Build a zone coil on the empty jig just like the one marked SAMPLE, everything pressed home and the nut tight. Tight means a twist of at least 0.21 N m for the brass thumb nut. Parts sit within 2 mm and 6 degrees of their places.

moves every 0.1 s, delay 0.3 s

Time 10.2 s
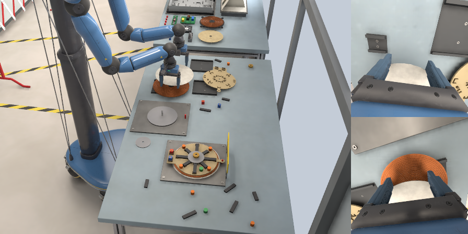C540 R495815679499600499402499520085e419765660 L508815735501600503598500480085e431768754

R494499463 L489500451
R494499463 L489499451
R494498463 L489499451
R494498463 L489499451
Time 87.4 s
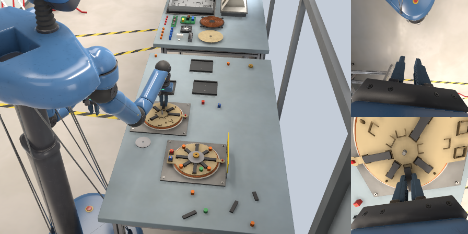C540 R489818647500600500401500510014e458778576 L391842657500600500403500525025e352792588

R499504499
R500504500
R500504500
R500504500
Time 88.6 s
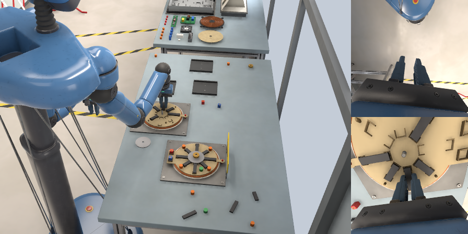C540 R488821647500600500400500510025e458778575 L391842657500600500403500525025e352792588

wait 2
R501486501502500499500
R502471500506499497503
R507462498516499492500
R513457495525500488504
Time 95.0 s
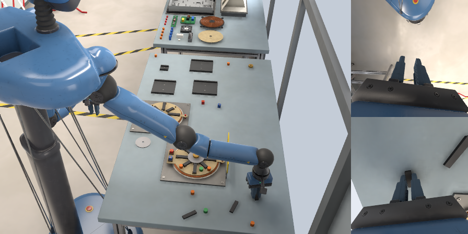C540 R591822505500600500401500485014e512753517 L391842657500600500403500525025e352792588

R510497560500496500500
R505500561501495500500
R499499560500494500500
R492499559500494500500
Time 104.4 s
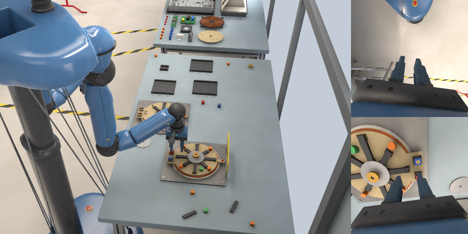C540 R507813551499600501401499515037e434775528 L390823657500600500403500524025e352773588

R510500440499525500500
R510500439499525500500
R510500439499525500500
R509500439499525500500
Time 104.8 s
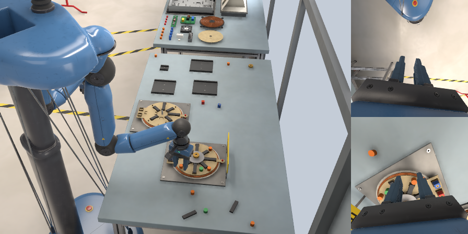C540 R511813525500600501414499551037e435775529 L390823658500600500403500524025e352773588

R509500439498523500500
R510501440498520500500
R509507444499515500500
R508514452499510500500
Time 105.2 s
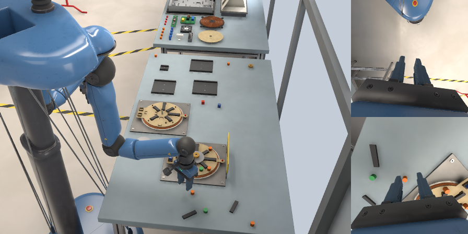C540 R516813499500600501438499578037e444775527 L390823658500600500403500524025e352773588

R505520471499506500500
R501523490
R500515498
hold
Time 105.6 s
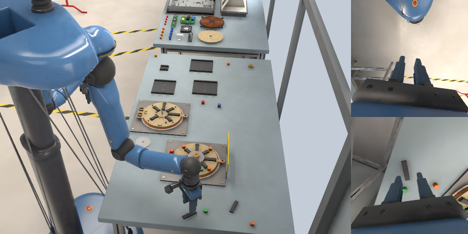C540 R519818480500600501452499587037e452774520 L390823657500600500403500524025e352773588

R500500500
hold
hold
R500504500
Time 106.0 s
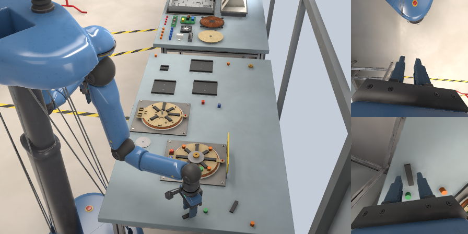C540 R519822479500600500452500588037e452774521 L390823658500600500403500524025e352773588

R500509500
R500510500
R500509500
R500506500
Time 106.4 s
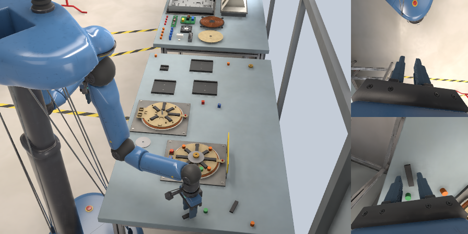C540 R519824479500600500452500588037e451774521 L390823657500600500403500524025e352773588

hold
hold
R499499500500500500463
hold
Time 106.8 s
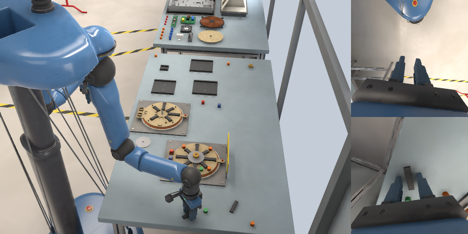C540 R519827479500600500452500588037e451774521 L390823658500600500403500524025e352773588

hold
hold
hold
hold
hold
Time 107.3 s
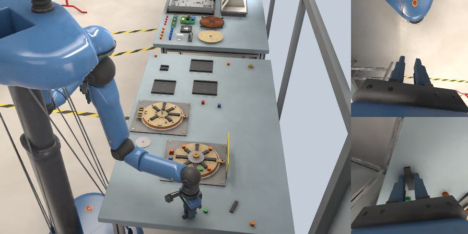C540 R519827479500600500452500588014e451774521 L390823658500600500403500524025e352773588

hold
R500487502
R500474508
R498469525500502500500
R495472542500503500500
R494482554500503500500
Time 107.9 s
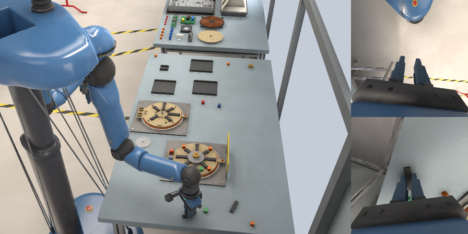C540 R519823480500600500452500588014e451774521 L390823657500600500403500524025e352773588

R493491560501505501500
R493497561501506501500
R494500561501507500500
R494501561501508500500
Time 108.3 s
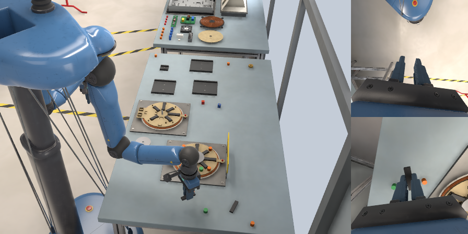C540 R517813499500600499456501590014e443775527 L390823658500600500403500524025e352773588

R493500561501508500500
R493500561501508500500
R493500561501508500500
R490501561502508500500
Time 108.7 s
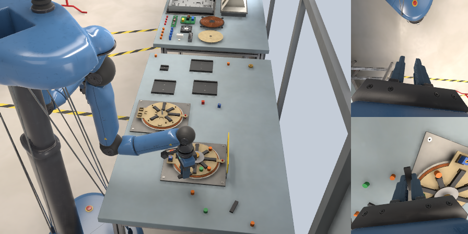C540 R514813526500600499466501594014e437775529 L390823658500600500403500524025e352773588

R488501560502508500500
R484500560501508500500
R481500559501507500500
R478500557501507500500
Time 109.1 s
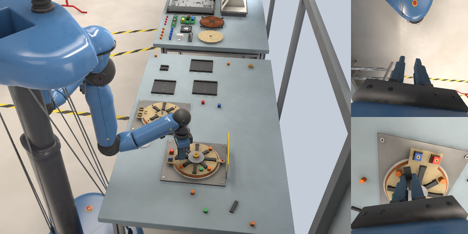C540 R510813552500600499478501598014e437775529 L390823658500600500403500524025e352773588

R475500557501508501500
R474500556501508501500
R473500555501508500500
R472500555501508500500
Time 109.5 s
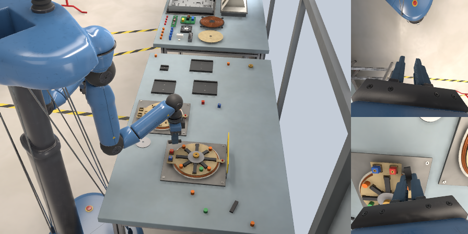C540 R501813577501600499489501599014e440775531 L390823658500600500403500524025e352773588

R472500556501508501500
R472500556501507501500
R472501556501506500500
R473503554501504500500
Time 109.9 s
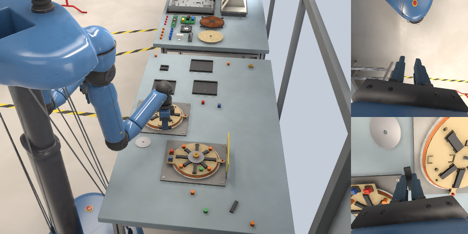C540 R489813601501600499501501600014e445774540 L390823658500600500403500524025e352773588

R474505550501503501500
R480510538
R488513523
R495509510
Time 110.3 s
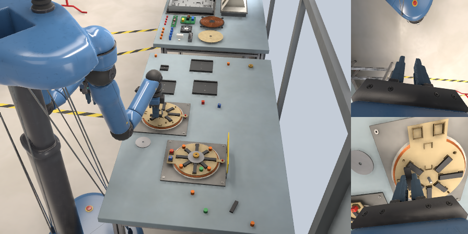C540 R476814625500600500509500600014e447771554 L390823658500600500403500524025e352773588

R499502503
hold
hold
R499503501
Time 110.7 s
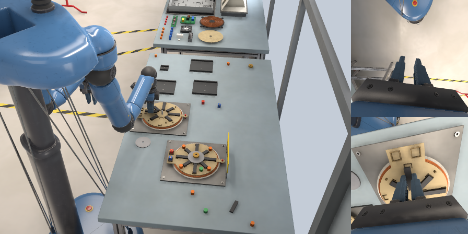C540 R472818634500600500510500599014e447770558 L390823658500600500403500524025e352773588

R499505501
R499505501
R500505500
R500504499
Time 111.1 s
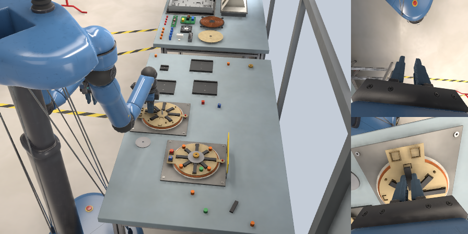C540 R472819634500600500510500600014e447770558 L390823658500600500403500524025e352773588

R500504500
hold
hold
R500501500500500500511
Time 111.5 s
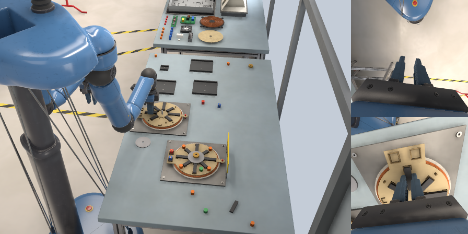C540 R472820634500600500510500599014e447770558 L390823657500600500403500524025e352773588

R500500500
hold
hold
hold
hold
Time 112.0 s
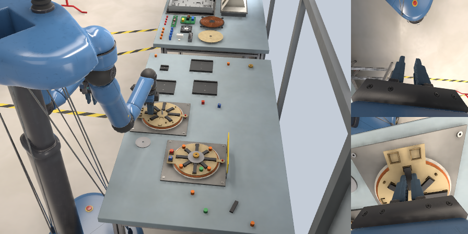C540 R472821634500600500510500599018e447770558 L390823658500600500403500524025e352773588

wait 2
R501487498
R505476492500500500503
R516481476500499500500
R526491458500497500505
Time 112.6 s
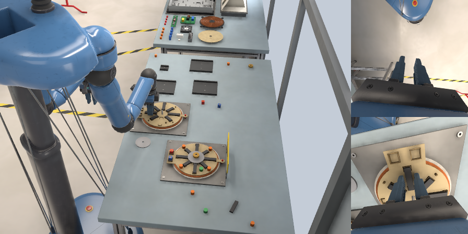C540 R472818634500600500510500599025e447770558 L390823658500600500403500524025e352773588

R531497449499494500500
R533500448499491500507
R533501448500489500500
R532501449500487500500
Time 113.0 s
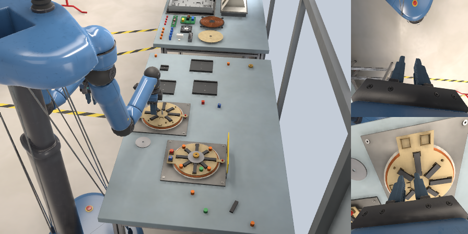C540 R480813621500600501507499600029e447773548 L390823658500600500403500524025e352773588

R532500449499486499500
R533500449499486499505
R533500448499486500500
R533501448499486500500
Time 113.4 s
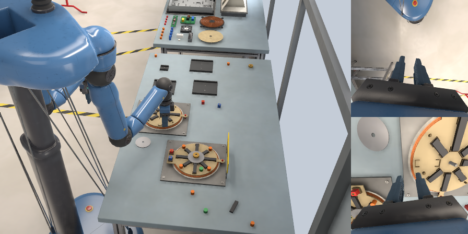C540 R494813599499600501489499599032e445775537 L390823658500600500403500524025e352773588

R533501448499486499500
R533500448499486499500
R533500449499486499500
R534500448499486499500
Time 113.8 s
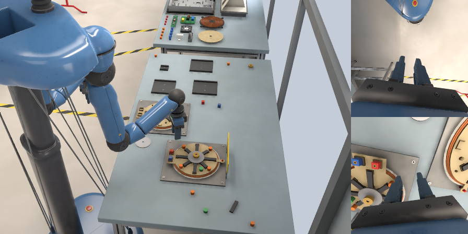C540 R511813573499600501466499594037e445775533 L390823658500600500403500524025e352773588

R534500448499486499500
R534500448499486499500
R533500448499486500500
R533500448499486500500
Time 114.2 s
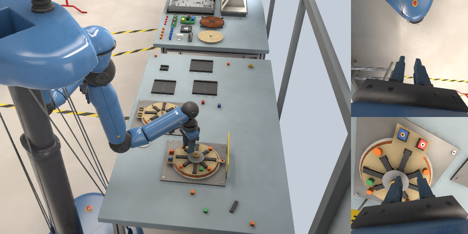C540 R523813554500600501449499586037e450774532 L390823658500600500403500524025e352773588

R533500448499486499500
R533500448499485499500
R533500448499486500500
R534500448499487500500
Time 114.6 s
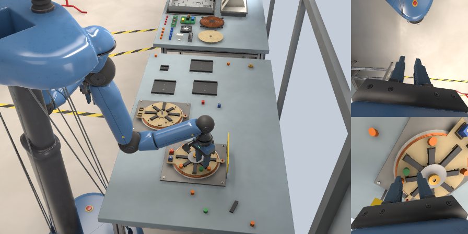C540 R540813529500600501430499571037e462772529 L390823658500600500403500524025e352773588

R534499448499488499500
R533500448499490499500
R531506451499492499500
R527513458499495500500
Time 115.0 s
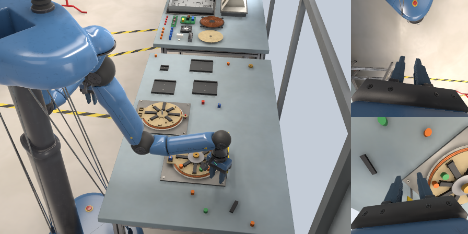C540 R553813509499600501418499557037e477766521 L390823658500600500403500524025e352773588

R516519475499497500500
R506522491
R501515499
hold
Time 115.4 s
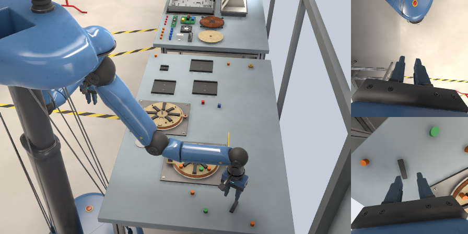C540 R565817490499600500413499549037e489758513 L390823657500600500403500524025e352773588

hold
hold
R500505499
R500510500500499500500
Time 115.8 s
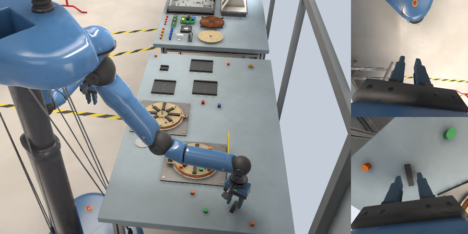C540 R566822489500600500412500548037e490757513 L390823658500600500403500524025e352773588

R500510500
R500509500
R500505500
hold
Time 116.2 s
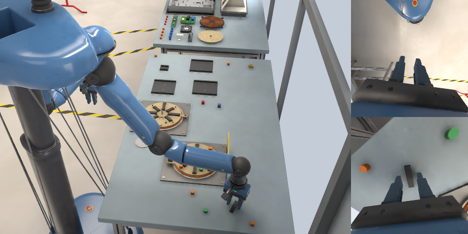C540 R565825489500600500412500547037e490757513 L390823657500600500403500524025e352773588

hold
R500500500500500500463
hold
hold
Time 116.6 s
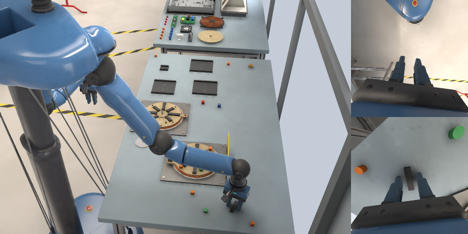C540 R566827489500600500412500547037e490757513 L390823658500600500403500524025e352773588

hold
hold
hold
hold
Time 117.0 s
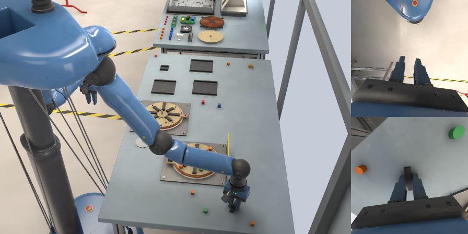C540 R566827489500600500412500547014e490757513 L390823658500600500403500524025e352773588

hold
R498486502
R496473507
R487470522500499500500
R477472537500498500500
R470482547500497500500
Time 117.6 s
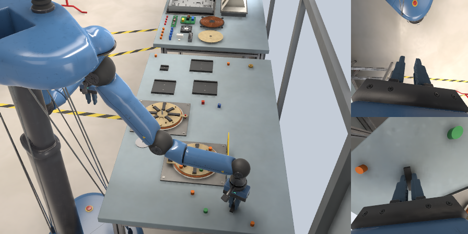C540 R565823490500600500412500547014e488759514 L390823657500600500403500524025e352773588

R468492551501496501500
R467498553501495501500
R467500553501495501500
R467501552501495501500
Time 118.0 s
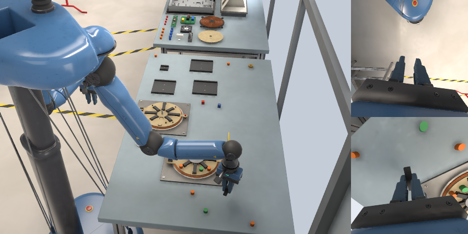C540 R555813506501600499410501544014e475767523 L390823658500600500403500524025e352773588

R467501553500494501500
R467500553500494500500
R467500553501495500500
R467500553501495501500
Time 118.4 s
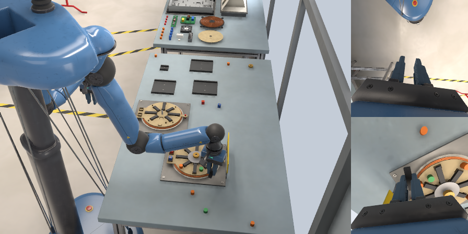C540 R541813529500600500407500537014e461772530 L390823658500600500403500524025e352773588

R467501553501494501500
R468501552501494501500
R467500553501495501500
R467500553501495500500
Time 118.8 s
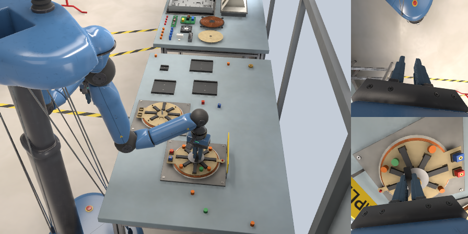C540 R526813552501600499404501529014e450774533 L390823658500600500403500524025e352773588

R467501553500494500500
R467501553500494501500
R467500553501495501500
R468500553501495501500
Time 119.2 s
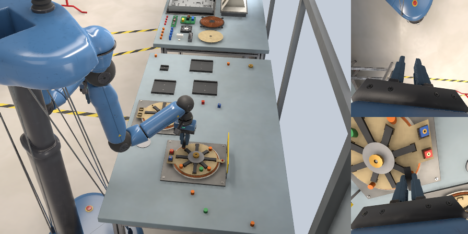C540 R512813575501600500402501521014e446775535 L390823658500600500403500524025e352773588

R468501553501496500500
R468503552501497500500
R470506549501497501500
R477510537
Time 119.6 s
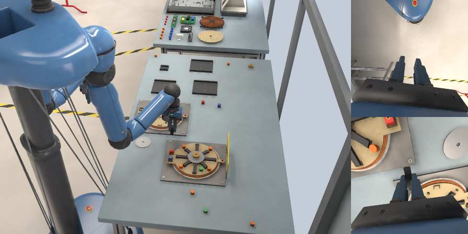C540 R496813600501600499401501513014e447774540 L390823658500600500403500524025e352773588

R486513522
R493509510
hold
hold
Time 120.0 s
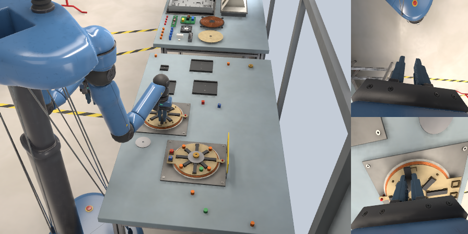C540 R486817616500600500401500510014e448773547 L390823658500600500403500524025e352773588

hold
R500502501
R500505501
R500505500
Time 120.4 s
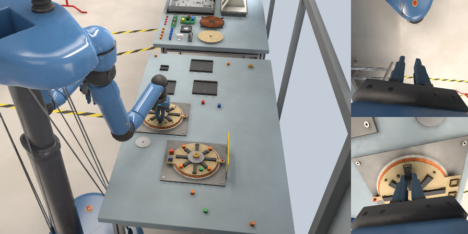C540 R485818617500600500401500510014e448773548 L390823657500600500403500524025e352773588

R500505500
R500504500
R500503500
R500502500
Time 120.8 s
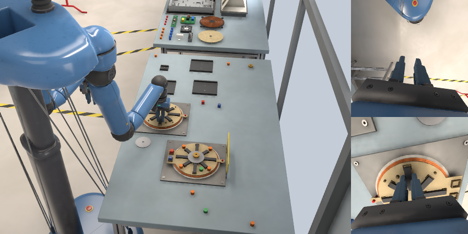C540 R485820617500600500401500510014e448773547 L390823658500600500403500524025e352773588

hold
R500501500500499500500
hold
hold
R500501500500500500511
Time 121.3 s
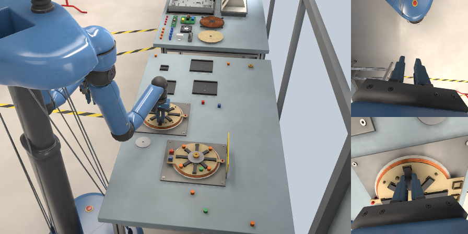C540 R485821617500600500400500510014e448773548 L390823658500600500403500524025e352773588

hold
R500500500
hold
hold
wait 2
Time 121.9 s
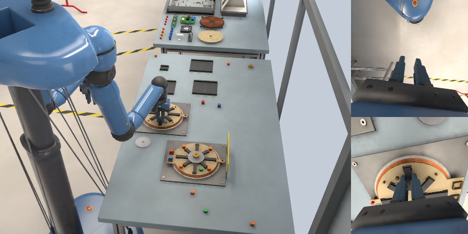C540 R485821617500600500400500510025e448773548 L390823658500600500403500524025e352773588

hold
R499489498500500500510
R496480494500500500540
R486486480500502500540
R476497464500504500540
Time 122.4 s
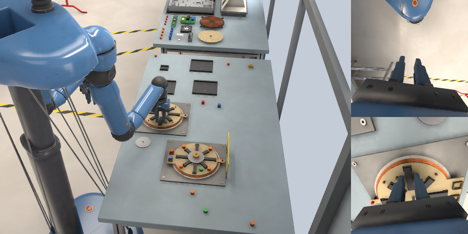C540 R485818617500600500400500510025e448773548 L390823658500600500403500524025e352773588

R472505456500505500540
R471508454500506500540
R471510456500506500500
R473511460500505500500
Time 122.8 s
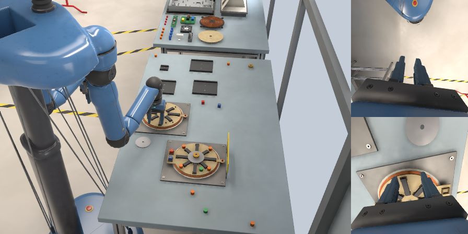C540 R475817601500600500401500516065e440775534 L390823658500600500403500524025e352773588

R481512472
R490513484
R496509493
hold
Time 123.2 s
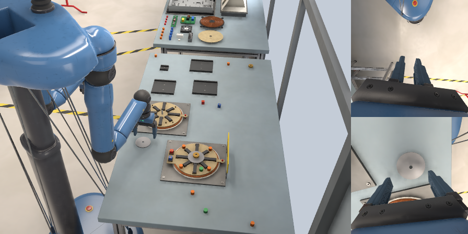C540 R465821587501600501402500522093e431774515 L390823657500600500403500524025e352773588

hold
hold
R500504500
R500508500
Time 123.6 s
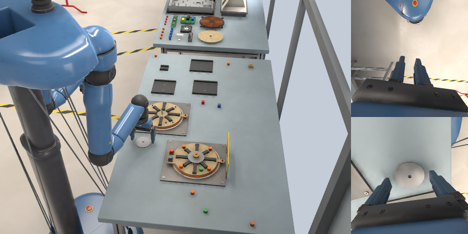C540 R465823585500600500402500522093e430774513 L390823658500600500403500524025e352773588

R500510500
R500508500
R500504500
hold
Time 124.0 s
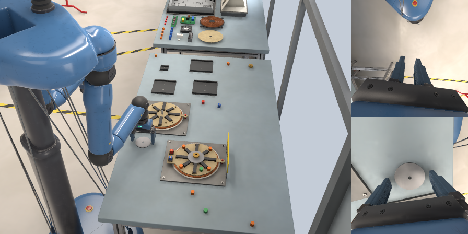C540 R465826585500600500402500522093e430774513 L390823658500600500403500524025e352773588

hold
R499500500500500500460
R499500500500500500460
R500500500500500500460
hold
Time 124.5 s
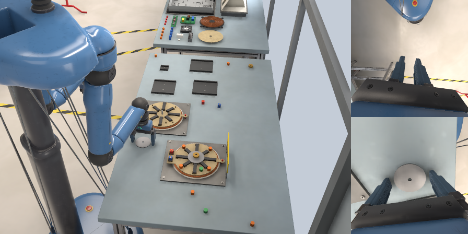C540 R464827585500600500402500522093e430774513 L390823658500600500403500524025e352773588

hold
R500500500500500500460
R500500500500500500490
R500500500500500500490
